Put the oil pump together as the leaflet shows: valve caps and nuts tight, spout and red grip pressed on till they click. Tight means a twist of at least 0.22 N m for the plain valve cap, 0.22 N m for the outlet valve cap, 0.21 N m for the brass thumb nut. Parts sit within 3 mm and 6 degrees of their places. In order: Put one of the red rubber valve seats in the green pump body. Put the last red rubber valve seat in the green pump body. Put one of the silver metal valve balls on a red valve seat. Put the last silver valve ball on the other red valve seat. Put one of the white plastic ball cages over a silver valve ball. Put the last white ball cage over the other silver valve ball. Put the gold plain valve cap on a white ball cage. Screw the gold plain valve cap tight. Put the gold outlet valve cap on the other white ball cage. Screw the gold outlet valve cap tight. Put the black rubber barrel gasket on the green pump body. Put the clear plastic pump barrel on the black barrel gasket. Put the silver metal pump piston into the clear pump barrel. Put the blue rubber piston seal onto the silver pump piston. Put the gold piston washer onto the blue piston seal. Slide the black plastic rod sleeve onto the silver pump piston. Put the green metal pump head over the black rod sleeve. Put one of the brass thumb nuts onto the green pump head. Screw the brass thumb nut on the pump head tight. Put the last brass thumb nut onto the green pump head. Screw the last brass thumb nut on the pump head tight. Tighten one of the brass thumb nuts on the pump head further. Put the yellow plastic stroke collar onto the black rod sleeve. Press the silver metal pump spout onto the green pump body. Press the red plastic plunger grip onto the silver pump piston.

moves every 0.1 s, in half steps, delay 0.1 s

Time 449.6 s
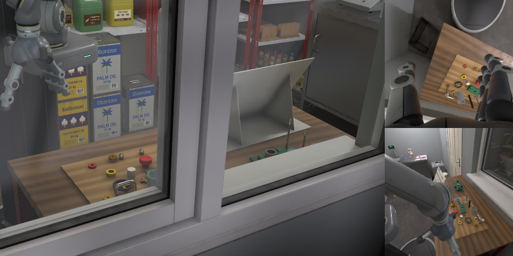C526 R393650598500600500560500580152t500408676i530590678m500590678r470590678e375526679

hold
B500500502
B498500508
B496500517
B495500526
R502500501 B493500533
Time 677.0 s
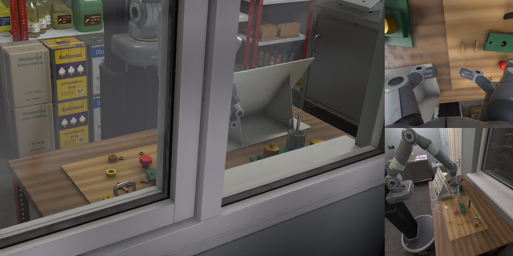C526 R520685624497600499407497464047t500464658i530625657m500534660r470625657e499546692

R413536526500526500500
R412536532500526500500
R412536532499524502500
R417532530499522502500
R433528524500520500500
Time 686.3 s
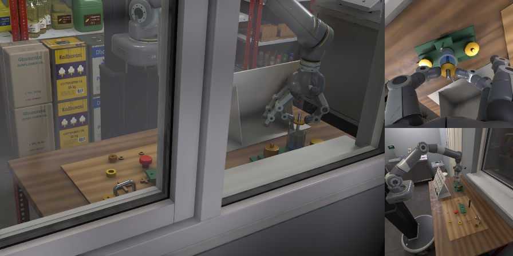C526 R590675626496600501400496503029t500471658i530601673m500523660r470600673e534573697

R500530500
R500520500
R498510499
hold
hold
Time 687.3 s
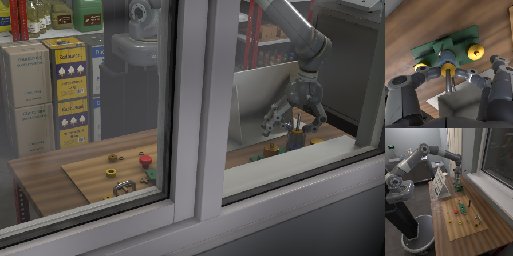C526 R590681626497600500400497503028t500471658i530600673m500523660r470600673e534575696

R500480500t500493500i500508496m500509500r500508496
R500460500i500515491m500509500r500516490
R499444502i500516489r500519488
R500436500i500513490r500516489
R500440500500498500500i500505495
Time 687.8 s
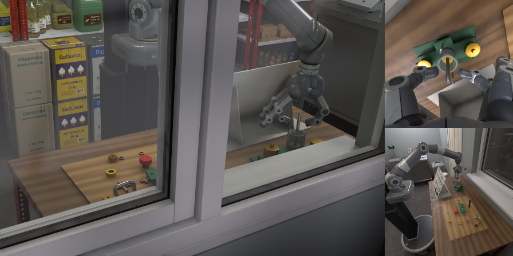C526 R590671626497600500400497503043t500465658i530616665m500532660r470616664e532570698

R498448499i500505496m500501500r500505495
R489460494500500500500r500503497
R478472489
R466482482i500505496
R459488478i500505496
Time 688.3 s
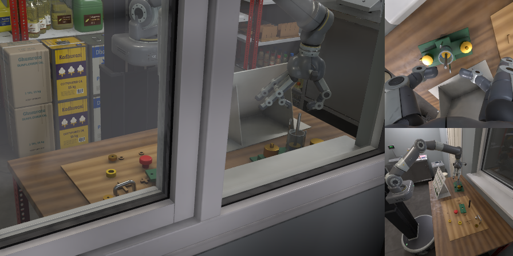C526 R587660625497600500400497503045t500464658i530618663m500533660r470624657e529565699

R456496475i500505496
R452502474i500504496
R444510471e472486482
R437514467501502498500
R426516461
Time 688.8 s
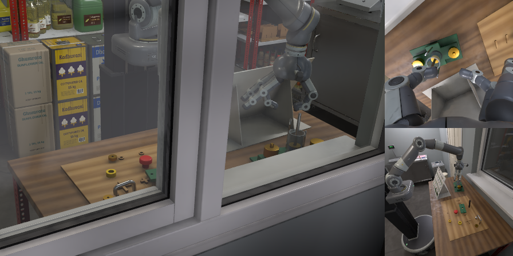C526 R574660617497600500400497503045t500464658i530624658m500533660r470624657e522561695

R419518459
R419520459
R419520457
R416520456
R412520454
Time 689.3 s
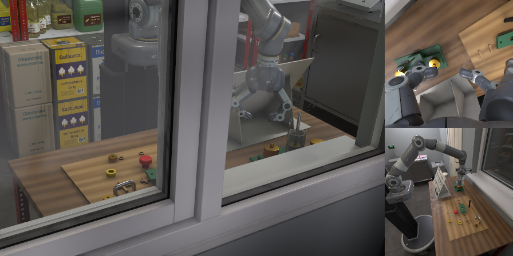C526 R552666605498600500400498503045t500464658i530625657m500533660r470624657e514560688

R414520455499500497500
R416520456
R418520456
R419520457
R417520458
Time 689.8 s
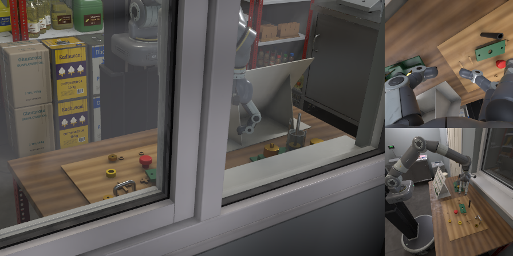C526 R529671593499600500400499503045t500464658i530625657m500533660r470624657e505562679

R414520455
R418520456
R426520461499502497500
R438516469
R447514474
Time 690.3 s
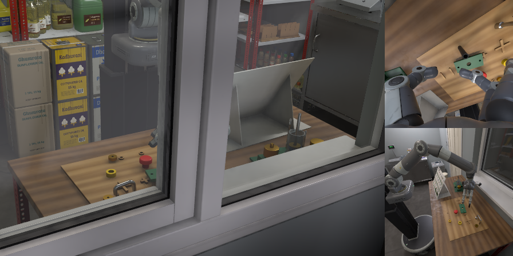C526 R507677581500600500400500504045t500464658i530625657m500533660r470624657e496568670

R463512479
R475510486
R487504494
R496500499
hold
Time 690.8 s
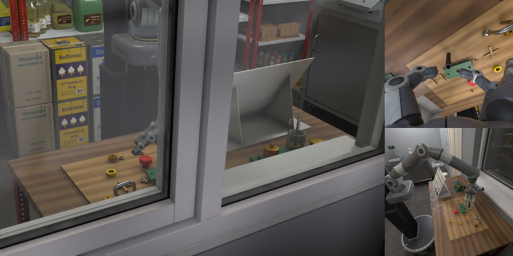C526 R499679577500600500400500504045t500464658i530625657m500533660r470624657e493570667

hold
R500512500t500502500m500496500
R500524500t500509500m500495500
R500532500m500495500
R500530500t500506500m500495500
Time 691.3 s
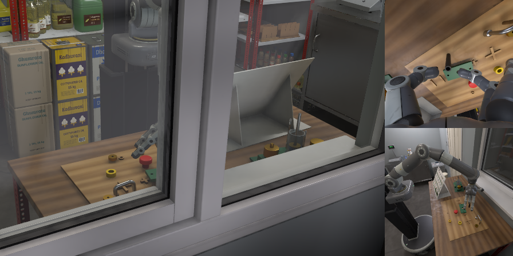C526 R499683577500600500400500504038t500468658i530625657m500529660r470624657e493571666

R499524502t500501500m500499500
R500518500t500501499i500498502m500493498r500498502
R500512500t500501500i500501500m500498500r500501500
Rt500502499i500498502m500494498r500499502
Rt500507497i500494505m500488495r500493506
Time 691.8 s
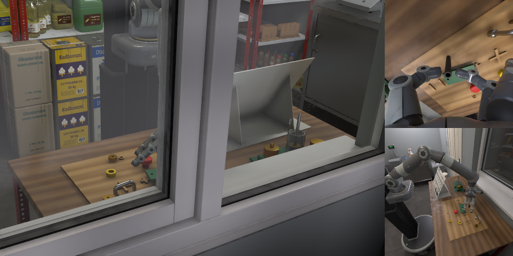C526 R499688577500600500400500504028t500473658i530625657m500524659r470624657e493574665

Rt500501500i500500499m500501501r500500499
Rt500502501i500504496m500499502r500502498
Rt500502501i500507494m500499503
Rt500504501m500496501
Rt500505500m500495500
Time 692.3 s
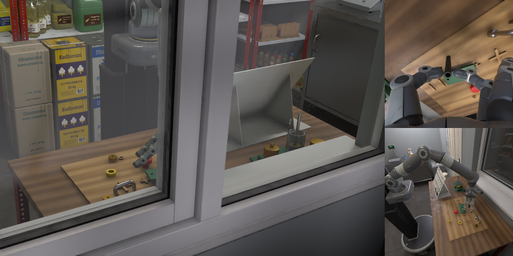C526 R499688577500600500400500504017t500477658i530622659m500518660r470621660e493574665

Rt500505500m500495500
Rt500504500m500495500
Rt500501499m500497498r500502498
Rt500505497i500497503m500490494r500499501
Rt500509494i500493506m500484490r500495504
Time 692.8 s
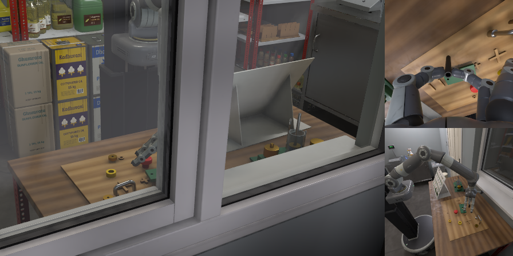C526 R499688577500600500400500504012t500480658i530624658m500515660r470621660e493574665

Rt500510494i500491508m500483490r500492506
R500496500t500511494i500492507m500482490r500491507
R500486500i500491506r500492506
R500474500i500493505r500492505
R499470502i500494504r500496503
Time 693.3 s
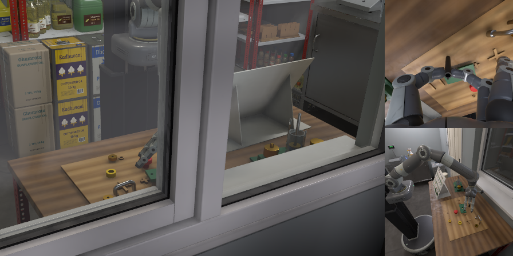C526 R499685577500600500400500504009t500481657i530611668m500514659r470609669e493573666

R502468501i500492505r500496502
R502466501i500494503r500496502
R505464504i500496502r500498501
R520464511i500496502r500496502
R538462519i500494503r500495502
